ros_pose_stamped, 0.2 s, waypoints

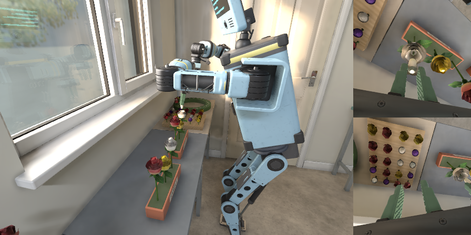R 365 -260 348, 15 7 -99, -42 91 0, 32. L 391 -57 254, 17 6 -98, -39 92 -1, 18. Base. Camera 135 946 590, 26 -89 -39, -96 -27 -3
right_pose: {position: {x: 0.3645, y: -0.2604, z: 0.3482}, orientation: {x: -0.217, y: 0.973, z: 0.019, w: 0.080}}
right_gripper: {position: 0.0315}
left_pose: {position: {x: 0.3910, y: -0.0575, z: 0.2538}, orientation: {x: -0.199, y: 0.976, z: 0.014, w: 0.088}}
left_gripper: {position: 0.0180}
base: {forward: 0.0000, left: 0.0000, turn_left: 0.000}

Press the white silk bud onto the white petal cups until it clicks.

right_pose: {position: {x: 0.3649, y: -0.2604, z: 0.3476}, orientation: {x: -0.217, y: 0.973, z: 0.019, w: 0.080}}
left_pose: {position: {x: 0.3923, y: -0.0565, z: 0.2304}, orientation: {x: -0.194, y: 0.977, z: 0.017, w: 0.088}}
left_gripper: {position: 0.0082}
base: {forward: -0.0004, left: -0.0003, turn_left: 0.000}
